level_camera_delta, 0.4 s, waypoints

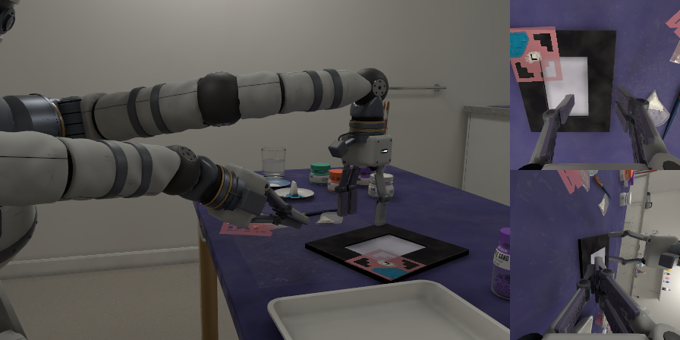R 62 223 715, 75 46 48, 38 -89 25, 0. L 203 240 816, 0 100 0, -57 0 82, 68. Camera 300, 0 19 98, 100 0 0

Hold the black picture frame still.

L492542506500501500500
